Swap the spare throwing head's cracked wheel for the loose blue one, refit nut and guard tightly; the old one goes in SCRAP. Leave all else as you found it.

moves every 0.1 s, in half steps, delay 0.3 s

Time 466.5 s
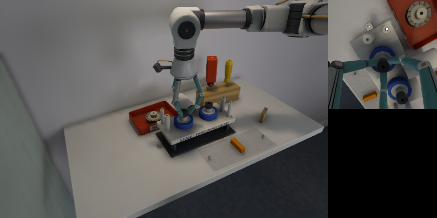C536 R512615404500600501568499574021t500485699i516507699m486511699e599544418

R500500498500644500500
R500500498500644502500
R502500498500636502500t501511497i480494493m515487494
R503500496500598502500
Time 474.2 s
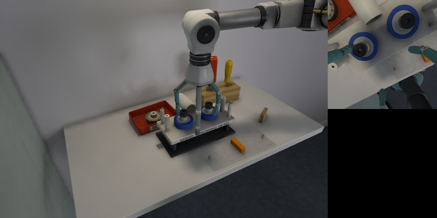C536 R522616396500600500581500442128t500428699i560534699m440534700e608539418

R524498502t500510501
R525498496t500510500
R526498488t500511500
R523498479
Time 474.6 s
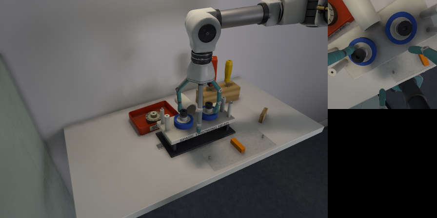C536 R525616399500600500581500442126t500430700i560534699m440534700e611535418

R518496472t500507500
R509496469t500501500
R500496470t500493500
R493498469t500485499
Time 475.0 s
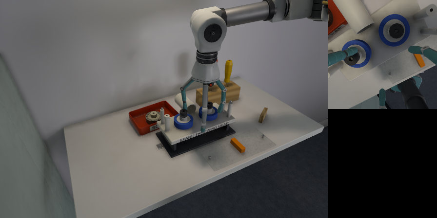C536 R529616398500600500581500441121t500437700i560534699m440534700e614531417

R484498469t500478498
R476498474t500475497
R468498483t500472495
R466498495t500472494
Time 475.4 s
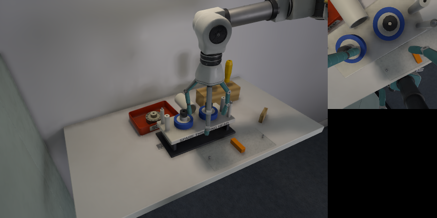C536 R530616394501600500580500440122t500437700i560534699m440534700e613532417

R465498505t500473494
R467496517t500474494
R479498521t500492498
R487498516t500515503
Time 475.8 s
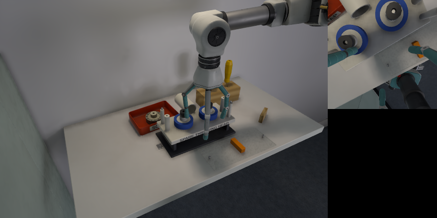C536 R527616390501600499581499442128t500427699i560534699m440534700e609538418

R494498515t500520504
R497496518t500517503
R504496517
Rt500505501
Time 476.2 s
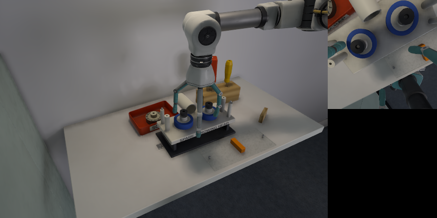C536 R523616394500600500581500442134t500418697i560534699m440534700e608540418

R505498505t500507502
Rt500508502
Rt500509501
Rt500509500
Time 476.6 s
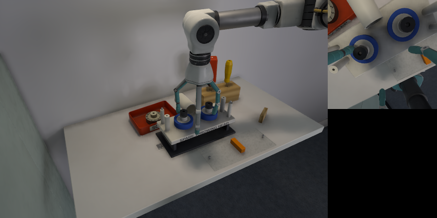C536 R523616397500600500581500442127t500429699i560534699m440534700e609538418

hold
R509498497t500507499
R514496502t500506499
R519496505t500505500
R524496504t500505501
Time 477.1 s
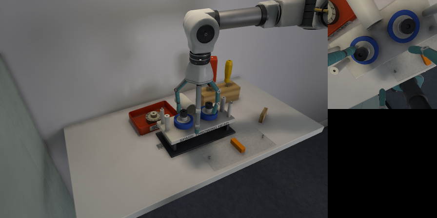C536 R522616397500600500581500442125t500432700i560534699m440534700e609538418

R527496498t500505502
R526498492t500505503
R524498485t500507503
R521498479t500509502
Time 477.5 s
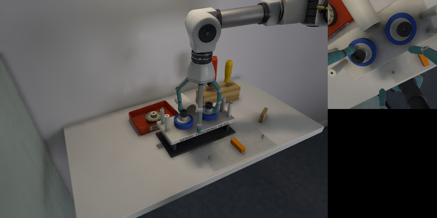C536 R525616399500600500581500442127t500430699i560534699m440534700e612534418

R516498474t500511500
R509498469t500512498
R499498467t500506497
R491498466t500499497
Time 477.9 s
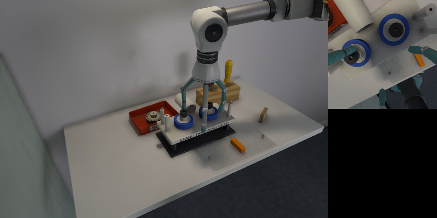C536 R529616398500600501581501441126t500431701i560534699m440534700e614530417

R486496472t500487498
R481496477t500477498
R476496484
R473496492t500479498
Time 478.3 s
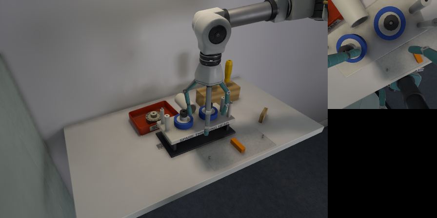C536 R529616394501600500581500441119t500441698i560534699m440534700e613533418

R469496502t500479498
R470498512
R479498521t500483498
R487498518t500498502
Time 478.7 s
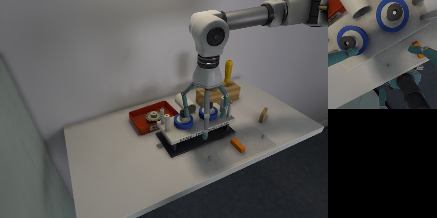C536 R527616390501600500581499442123t500434699i560534699m440534700e609538418

R493496517t500511503
R497498518t500515502
R502498516t500511500
R508498515t500506500
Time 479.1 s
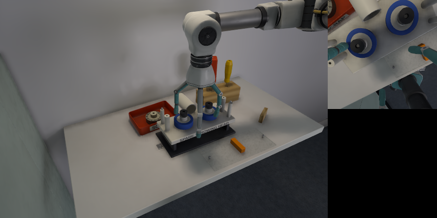C536 R523616394500600500581500442135t500416698i560534699m440534700e608540418

R514496514t500508500
R521496511t500509501
R523498506t500510501
R525498498t500510502
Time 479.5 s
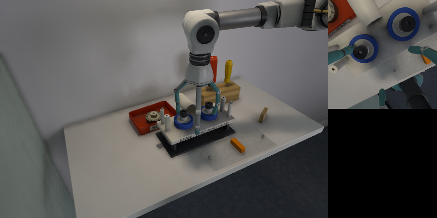C536 R523616397500600500581500442127t500429699i560534699m440534700e609538418

R526498490
R523498483
R520498477t500507501
R514498472t500505500
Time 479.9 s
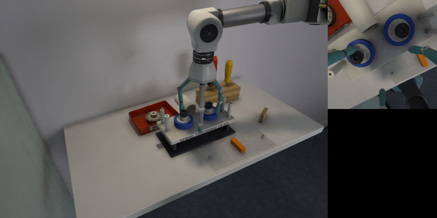C536 R526616399500600500581500441125t500432700i560534699m440534700e613533418

R507498469t500499499
R499498467t500493498
R491498466t500487497
R482498469t500483496
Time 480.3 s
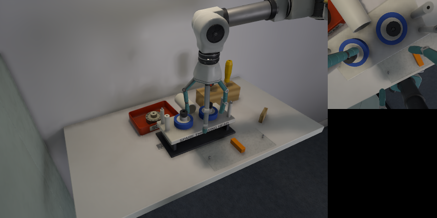C536 R530616397500600501580500441122t500437701i560534699m440534700e614531417

R482494473t500477496
R491486480t500475496
R498476488
R497466495t500478497
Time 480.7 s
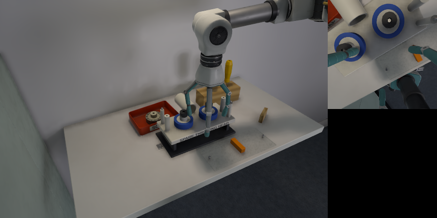C536 R530617393501600500580499440123t500435699i560534699m440534700e612534418

R489466504t500483498
R480470515t500490500
R466482525t500508503
R449490541t500515503
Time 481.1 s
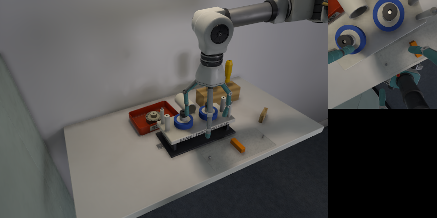C536 R530613390501600500581499441131t500423698i560534699m440534700e613533418

R434500551t500513501
R427510558t500507500
R436520549t500503500
R457530534
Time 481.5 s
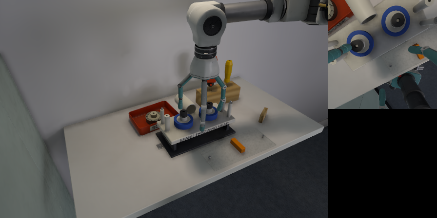C536 R523610396500600500581500442129t500426700i560534699m440534700e607539418

R477528519
hold
R498506500
hold
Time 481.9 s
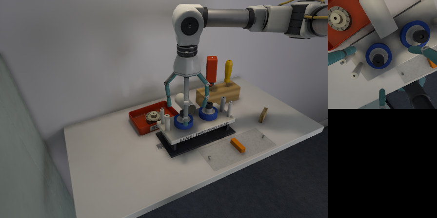C536 R513614404501600499581499442126t500430700i560534699m440534700e600547418

hold
hold
Rt500514500i488494500m512494500
Rt500529500i475486500m525486500
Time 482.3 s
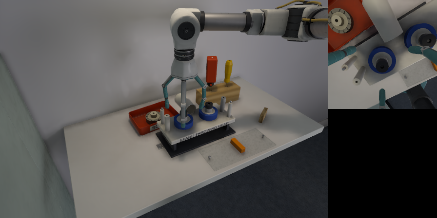C536 R512616405500600500581500442126t500430700i560534699m440534700e600547417

Rt500527500i476486500m524486500
Rt500522500i480489500m520488500
Rt500518500i483490500m517490500
hold
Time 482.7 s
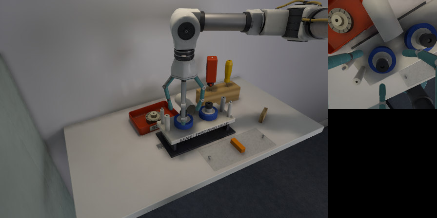C536 R512616405500600500581500442074t500457700i538522699m462522700e600547417

hold
Rt500502500
hold
hold
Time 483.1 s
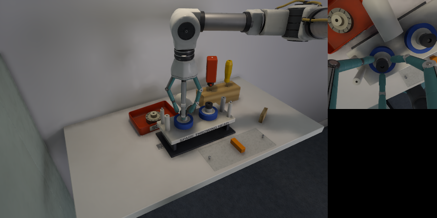C536 R512616405500600500581500442037t500475700i521512699m478512700e600547417

R501498496500498500500t500499500
R501496496500494500500
R501496496500488500500
R500496498500478500500
R500498498500456500500
R500498498500436500500
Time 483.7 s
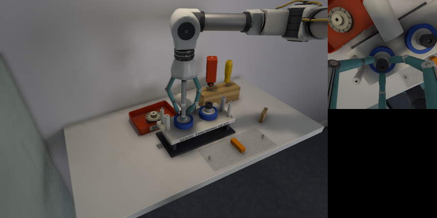C536 R512616405500600500583500444037t500475700i521512699m479512700e600547417

R503498496500416500500
R503496496500404500500
R501496496500398502500
R500496498500398502500
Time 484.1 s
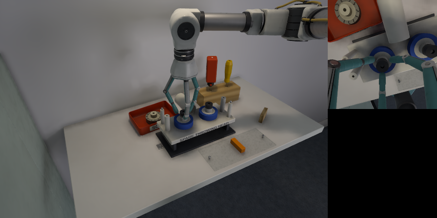C536 R512616405500600500596500473037t500475700i521512699m479512700e600547418

R500496498500396500500
R502496498500402500500
R501498496500430500500
R501498496500462500500
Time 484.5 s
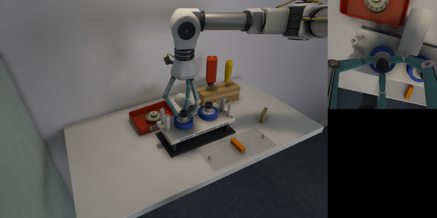C536 R512616405500600500595500532037t500475700i521512699m479512700e600546418

hold
hold
hold
hold
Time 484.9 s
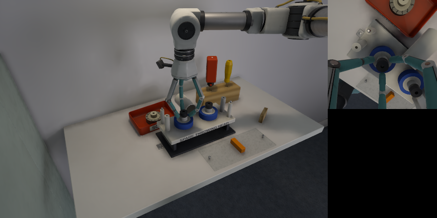C536 R512616405500600500580500559037t500475700i521512699m479512700e600546418

Rt500506500i495497500m505497500
Rt500511500i491495500
Rt500506500i496498500m505497500
Rt500505500m505497500
Rt500505498i494497498m505497498
Rt500511496i487492495m511494495
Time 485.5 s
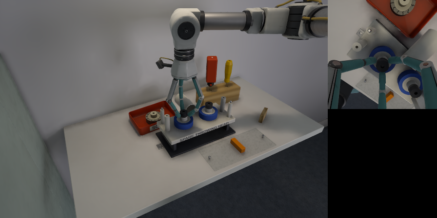C536 R512616405500600500580500559025t500482700i516509700m483510700e600546418

Rt500512495i485491494m513493494
R502496498t500511496m513493495
R502496498500504500500
R502496498500508500500
R502496498500520500500
R502496498502532500500
R502496498502552500500
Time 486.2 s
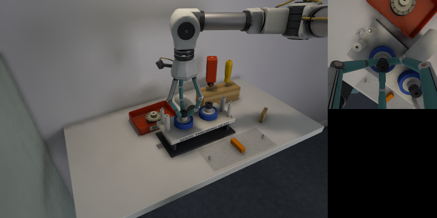C536 R512616405500600500581500559022t500483699i515509699m485509699e600546418

R502496498500574500500t500513496i484491494m514492495
R502496498500592500500t500514495i482490493m516492494
R502496498500604500500t500516495i480489492m518490493
R502496498500610500500
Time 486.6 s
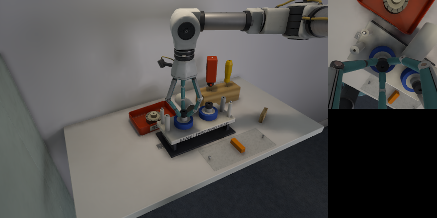C536 R512616405500600500591500540022t500483699i515508699m485509699e600546418

R502496498500614500500
R503496496500614500500t500515495m519491493
R503496496500616500500
R503496496500614500500
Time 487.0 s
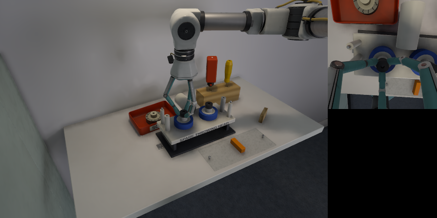C536 R512616405500600500598500482021t500484699i515509699m485508699e600546418

R503496496500614498500
R503496496500614498500i479492492m515487493
R503496496500614500500i478496493m514484493
R503496496500614500500i477499493m512481493
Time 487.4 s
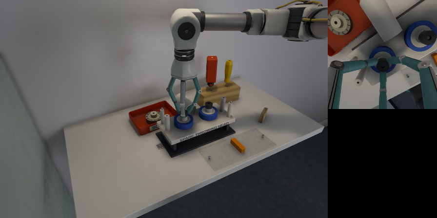C536 R512616405500600500567500426021t500484699i516505699m487512699e600547417

R503496496500614500500i476502493m509479493
R501496496500500500500i476505493m508476493
R501496496i475507493m507474493
hold
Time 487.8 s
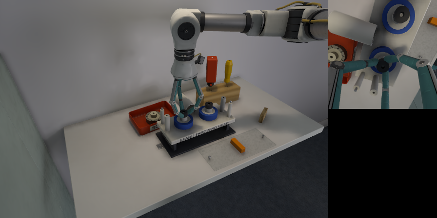C536 R512616405500600500507500400020t500484699i516500698m490515698e600548417

hold
hold
hold
Rt501521492i467503488m518467487
